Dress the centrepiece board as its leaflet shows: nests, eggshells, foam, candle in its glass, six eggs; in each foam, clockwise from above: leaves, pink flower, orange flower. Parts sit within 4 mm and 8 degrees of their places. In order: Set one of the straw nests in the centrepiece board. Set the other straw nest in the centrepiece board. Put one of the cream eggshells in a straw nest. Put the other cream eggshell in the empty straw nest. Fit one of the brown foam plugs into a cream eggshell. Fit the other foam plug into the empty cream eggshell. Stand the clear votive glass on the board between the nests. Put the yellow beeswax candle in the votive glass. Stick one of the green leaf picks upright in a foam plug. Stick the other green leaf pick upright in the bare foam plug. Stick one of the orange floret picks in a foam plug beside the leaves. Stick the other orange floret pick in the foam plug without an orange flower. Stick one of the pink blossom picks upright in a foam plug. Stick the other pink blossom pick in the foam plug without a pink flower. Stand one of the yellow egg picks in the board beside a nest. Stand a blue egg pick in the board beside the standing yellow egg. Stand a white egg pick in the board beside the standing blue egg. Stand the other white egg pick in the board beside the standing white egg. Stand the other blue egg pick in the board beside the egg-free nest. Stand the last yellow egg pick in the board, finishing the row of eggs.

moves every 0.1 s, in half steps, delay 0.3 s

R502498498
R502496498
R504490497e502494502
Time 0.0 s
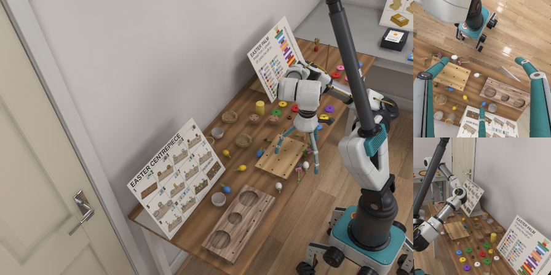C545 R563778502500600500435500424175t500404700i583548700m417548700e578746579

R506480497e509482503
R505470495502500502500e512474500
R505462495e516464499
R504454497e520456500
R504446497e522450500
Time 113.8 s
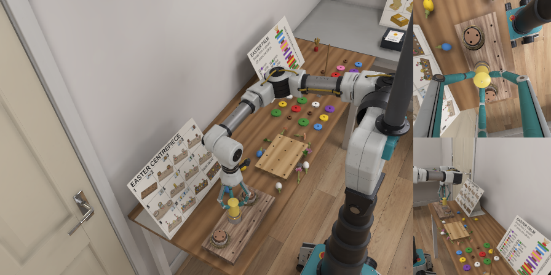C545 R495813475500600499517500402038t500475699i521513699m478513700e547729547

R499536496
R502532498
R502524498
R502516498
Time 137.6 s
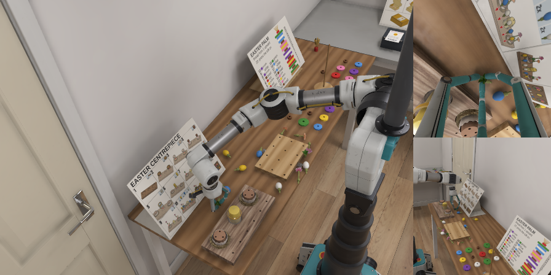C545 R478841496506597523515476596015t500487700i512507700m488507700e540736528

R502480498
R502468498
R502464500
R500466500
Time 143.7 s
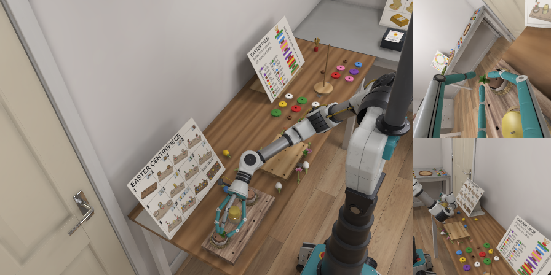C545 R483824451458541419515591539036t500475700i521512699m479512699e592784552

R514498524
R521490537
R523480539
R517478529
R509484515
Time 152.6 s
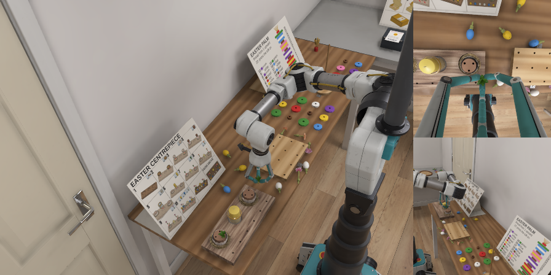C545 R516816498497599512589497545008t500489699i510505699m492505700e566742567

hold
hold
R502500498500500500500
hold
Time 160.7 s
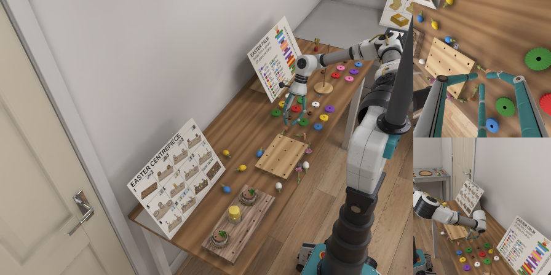C545 R567831601471588463554547570025t500481700i516509700m484509699e661729590

R470534477500496500500
R483532485
R492530491
R499524496
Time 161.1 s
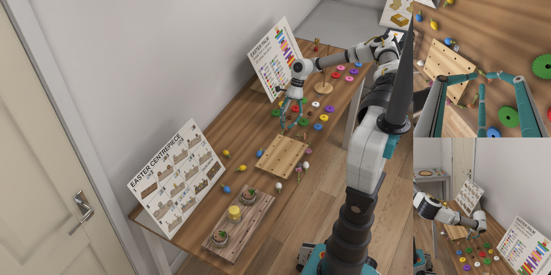C545 R562835597472588462552547571025t500481700i516509700m484509699e656733591

R499516496
hold
R500500498
Ri501501500
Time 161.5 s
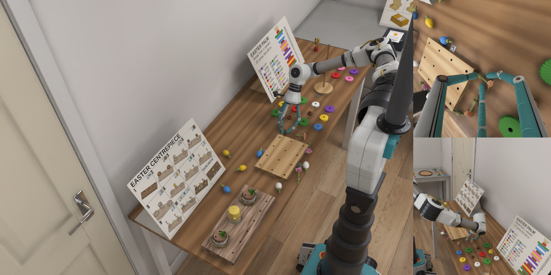C545 R561841597472588461552547571024t500481700i516509700m484509699e654736591

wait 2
Rt500505500i496498500m504498500
hold
Rt500505500m504498500
R502498498t500500499i496498500m504498500
Rt500499500i496498500m504498500
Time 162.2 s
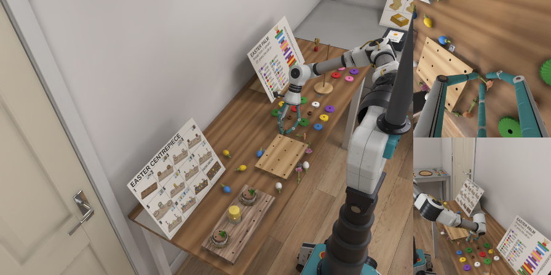C545 R561841597472588462552547571020t500484700i514508699m486508699e653736591

Rt500499500i496498500m504498500
Rt500499500i496498500m504498500
Ri496498500m504498500
Ri499500500m504498500
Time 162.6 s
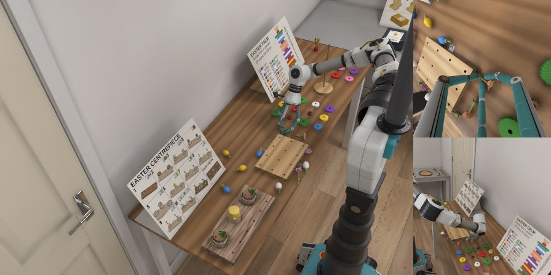C545 R561841597472588462552547571012t500484699i509505699m491505699e654736591

Rt500504499i495498498m504498498
Rt500508498i491495496m508496496
hold
R499492496m508496497
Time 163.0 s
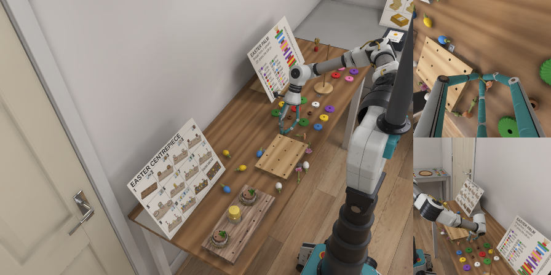C545 R561841597472588462552547571010t500483699i508504700m493503700e654736591

R500484498t500504499i491497497m508497497
R500474498
R502466498m509498497
R501464496
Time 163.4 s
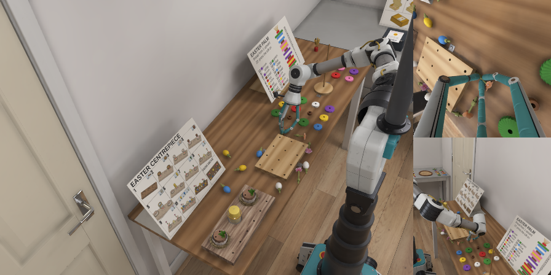C545 R561841597472588462552547571005t500488698i507503699m493502699e654735591

R501468496m509499497
R499478496i491497496
R500486498
Ri490498496
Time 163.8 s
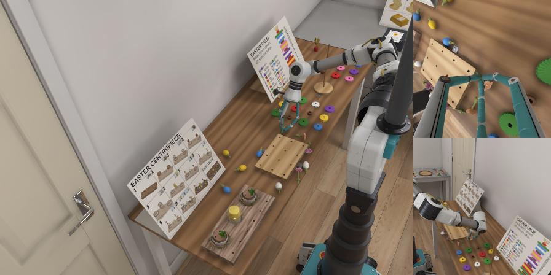C545 R561835597472588462552547571005t500488698i507503699m494502699e656733591

hold
Ri491498497m509499497
hold
R499488494
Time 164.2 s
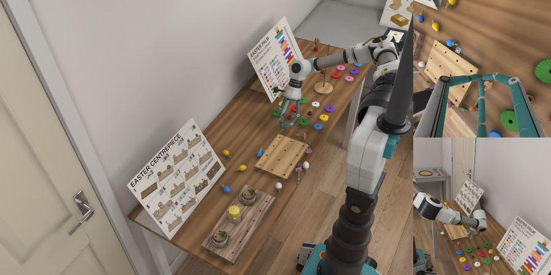C545 R561833597472588462552547571004t500488698i506503699m494503699e656732591

R496470490500502498500m509499497
R488444476497506496500
R476420457494512491500
R463404438491518485500
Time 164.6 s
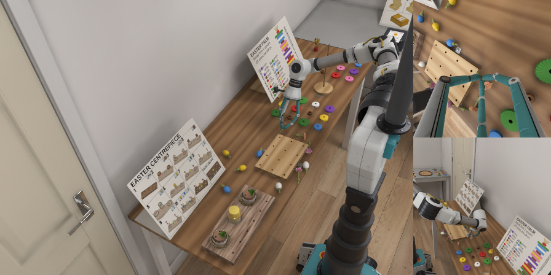C545 R561833597472588462552547571004t500488698i506503699m494503699e656732591

R454396425489524482500t500501500
R448404412488530478500i490498497
R444420400485534474500e458486514
R439438393485536472500m510499497e442496514
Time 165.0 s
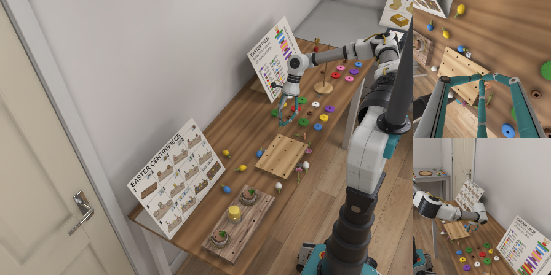C545 R555817587475588460563546563004t500488698i506504699m494503699e656728592

R434454390485538470500m509500497e427506513
R434466388484538468500e419512510
R434474388484540466500e414510509
R436482389486542466500
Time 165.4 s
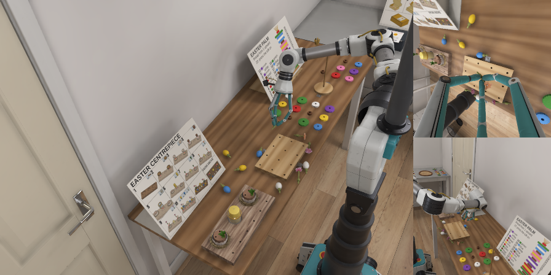C545 R546805572480588458579540546005t500488698i506504699m494503699e646727594

R434484390486544464500
R436488389487544464500i490498496
R434490390487546464500
R436494389489546461500
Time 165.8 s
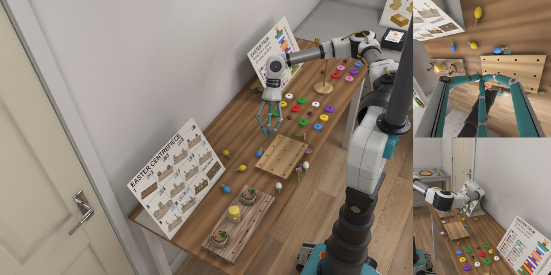C545 R535801552487588454594525522005t500488698i506504699m494504699e629729596

R436496391489546461500
R436498391491544461500i491498497
R436500391493544461500e392504466
R436500391493544461500
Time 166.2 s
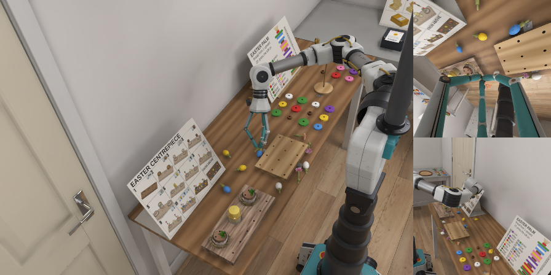C545 R523800532494586450600502493005t500488698i506504699m494504699e609731593

R436500391495542460500
R434502390495542460500
R434502388497540460500
R433504386497540462500
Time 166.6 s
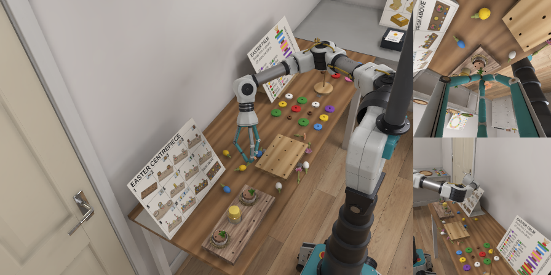C545 R511800511503584446590474465005t500489698i506504699m494504699e589732586

R435504386498538464500
R433508384500536464500
R432510382500534465500
R431520382500532467500
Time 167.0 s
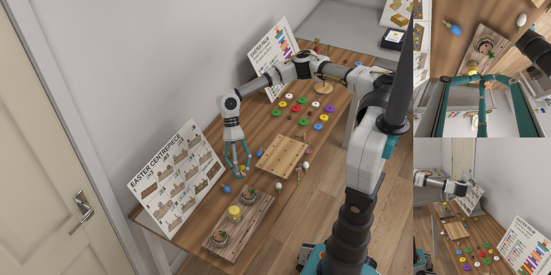C545 R500801493509582443572455448005t500489698i506504699m494504699e570734573

R432530382501530471500
R439546393502526475500
R450562411500520480500
R467570441502514486500
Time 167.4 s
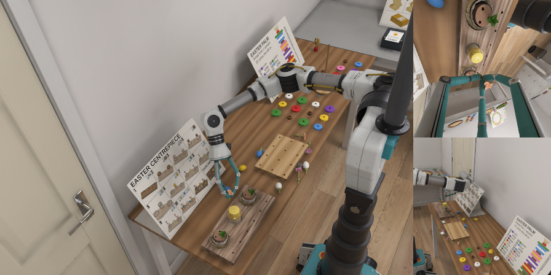C545 R488803472515579440549441435005t500489698i506504699m494504699e554737555

R484564468
R496546489
R500524498500502500500
hold
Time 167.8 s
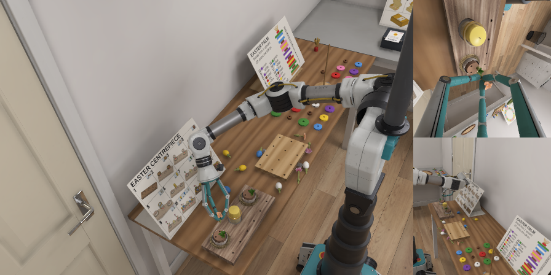C545 R480814458519577439533436430005t500489698i506504699m494504699e547743538

hold
R502498498
hold
Rt500501499
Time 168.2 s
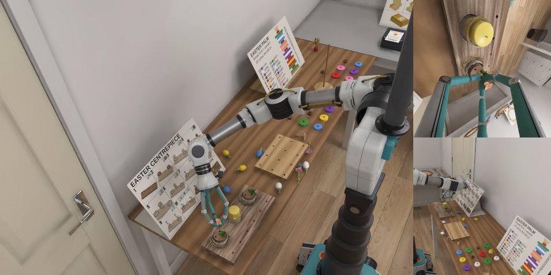C545 R480819457518577438532436430005t500489698i506504699m494504699e547745537

hold
hold
R500502500502500500500
R501506504504500499500
R502508502
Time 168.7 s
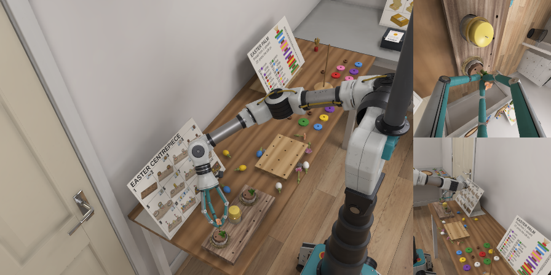C545 R480819457518577439532436430005t500489698i506504699m494504699e547745537

R502510500504500499500
R501510494
R500510490
R501510492500500500500
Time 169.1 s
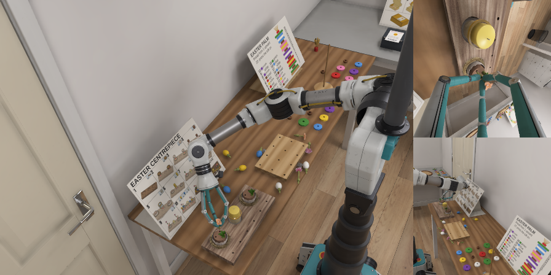C545 R480821458518578440532438429005t500489698i506504699m494504699e547745537

R501512496
R500512500
R502510498
R502508498
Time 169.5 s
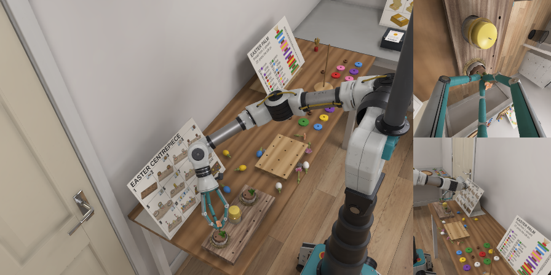C545 R480823457519578440532438429005t500489698i506504699m494504699e546746535

R502506498i490498496
hold
hold
Ri491498497
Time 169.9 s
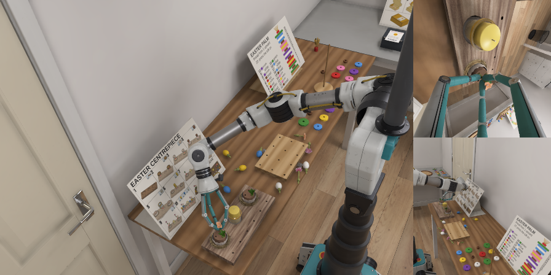C545 R480825457519578440532438429005t500489698i506504699m494504699e547747535

hold
hold
Ri495499498m504500498
Rt500499500i499500500m500499500
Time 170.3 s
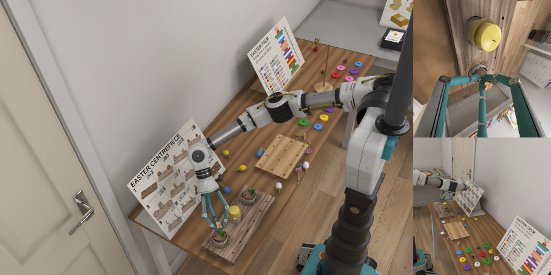C545 R480825457519578440532438429005t500489698i506504699m494504699e547747534

Ri501500500m499500500
Rt500498500i501501500m499501500
Rt500497500i502501500m499502500
Rt500497500i502502500m498502500
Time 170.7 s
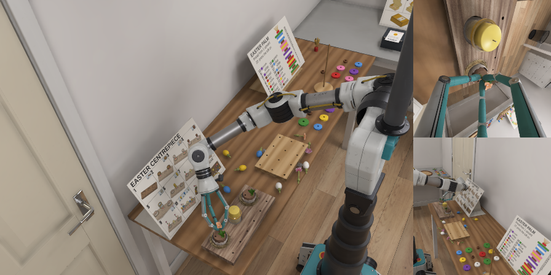C545 R480825457519578440532438429007t500488698i507505699m493504699e547747534

Rt500490501i510506500m489506500
Rt500485501i515508500m485509500
Rt500487501m486508500
Rt500494501i508504500
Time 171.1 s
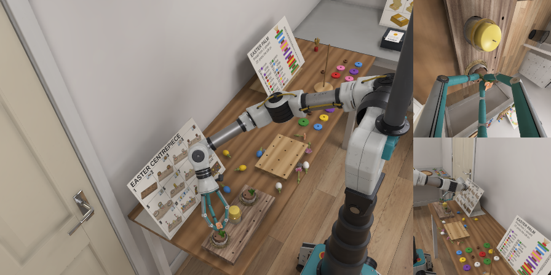C545 R479825457519578440532438429015t500483698i511507699m489506699e547747535

Rt500500501
hold
R499498504
R495498515
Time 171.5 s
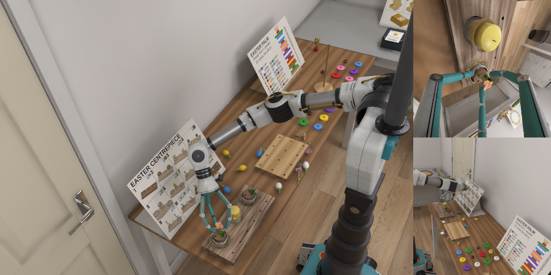C545 R479825457519578440532438429044t500471700i524514699m476514699e547747535

R491494528
R487490539
R487484541
R489480532
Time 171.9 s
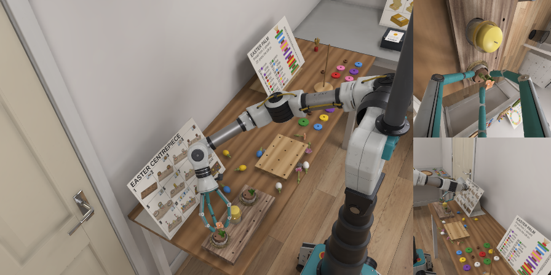C545 R478824461519578440532438429044t500472700i524514699m476514699e547747535

R493480519
hold
hold
hold
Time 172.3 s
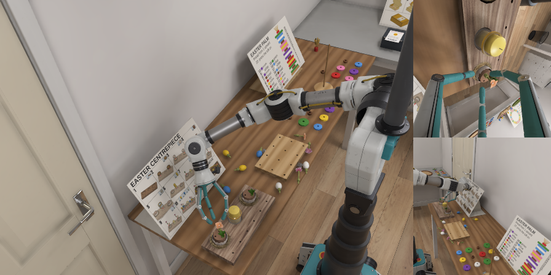C545 R476822466519578440532438429044t500472700i524514699m476514699e546745536

R502498498
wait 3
R507482503t500506499i496498500m504497500
R514464510502500502500t500506499m508495500
R536448534505498505500t500505500i496498500m503498500
R561446558508496509500t500504500i496498500m503498500
